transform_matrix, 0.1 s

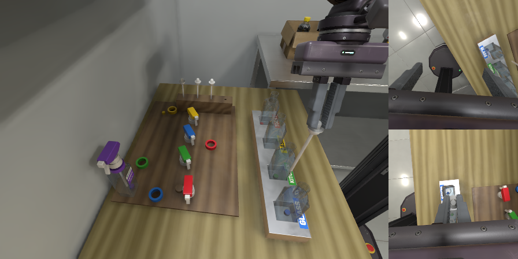R 401 -293 337, 35 24 -90, 57 -82 0, 11. L 441 -50 386, 0 0 -100, 0 -100 0, 110. Base. Camera 723 -284 562, -52 -49 -70, -67 74 -2
right matrix: 0.746 0.566 0.350 0.401 0.512 -0.824 0.243 -0.293 0.426 -0.002 -0.905 0.337; gripper: 0.011
left matrix: 1.000 0.000 -0.002 0.441 0.000 -1.000 0.003 -0.050 -0.002 -0.003 -1.000 0.386; gripper: 0.110
base: 0.000 0.000 0.000

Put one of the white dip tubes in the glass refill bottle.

right matrix: 0.742 0.574 0.346 0.410 0.518 -0.819 0.247 -0.260 0.425 -0.004 -0.905 0.342; gripper: 0.007
left matrix: 1.000 0.000 -0.001 0.441 0.000 -1.000 0.003 -0.050 -0.001 -0.003 -1.000 0.386
